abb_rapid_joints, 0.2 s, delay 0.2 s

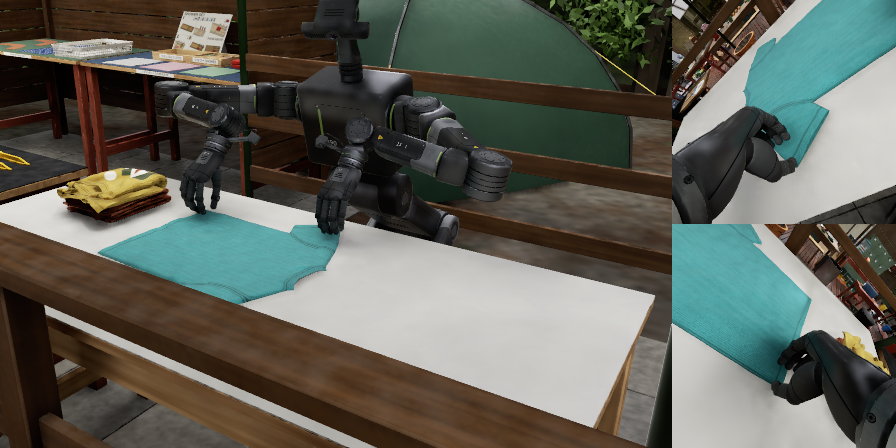R joints 108 48 -93 125 55 -80 80, 512 -151 22, 0 0 -100, 100 0 0, 26, tips 15 26 125, 21 67 126, 4 67 125, -13 68 122, -28 71 109. L joints 87 54 -70 140 51 -96 78, 441 172 21, 0 1 -100, -100 -1 0, 29, tips 15 -25 124, 21 -69 126, 4 -69 125, -13 -70 122, -28 -72 109. Torso joints 129. Base. Camera 1673 985 600, -78 -51 -36, -55 84 1
T_ROB_R: MoveAbsJ [108.1,48.5,-93.0,124.6,55.2,-80.3,79.7], vmax, fine, tool0;
T_ROB_R: g_MoveTo 26.2;
T_ROB_R: Set_thumb [14.7,26.2,124.6];
T_ROB_R: Set_index [20.9,67.3,125.7];
T_ROB_R: Set_middle [3.9,67.3,124.9];
T_ROB_R: Set_ring [-12.6,67.8,121.7];
T_ROB_R: Set_little [-27.9,70.6,109.5];
T_ROB_L: MoveAbsJ [87.2,54.0,-69.7,139.7,51.0,-95.9,78.0], vmax, fine, tool0;
T_ROB_L: g_MoveTo 28.9;
T_ROB_L: Set_thumb [14.6,-25.0,124.2];
T_ROB_L: Set_index [21.0,-68.7,125.6];
T_ROB_L: Set_middle [3.8,-69.1,125.1];
T_ROB_L: Set_ring [-12.6,-69.5,122.0];
T_ROB_L: Set_little [-27.8,-71.7,109.5];
Set_torso [129.4];
Set_base [0.0,0.0,0.0];

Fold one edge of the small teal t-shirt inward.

T_ROB_R: MoveAbsJ [107.7,48.5,-93.1,124.7,54.7,-80.2,79.9], vmax, fine, tool0;
T_ROB_R: g_MoveTo 25.6;
T_ROB_R: Set_thumb [15.4,26.8,123.8];
T_ROB_R: Set_index [20.9,66.8,124.9];
T_ROB_R: Set_middle [3.9,67.7,124.9];
T_ROB_R: Set_ring [-12.7,67.7,121.7];
T_ROB_R: Set_little [-27.8,71.0,109.5];
T_ROB_L: MoveAbsJ [86.8,54.1,-70.0,139.7,50.4,-95.6,78.0], vmax, fine, tool0;
T_ROB_L: g_MoveTo 28.7;
T_ROB_L: Set_thumb [14.8,-24.8,124.2];
T_ROB_L: Set_ring [-12.6,-68.9,122.0];
T_ROB_L: Set_little [-27.5,-71.2,109.5];
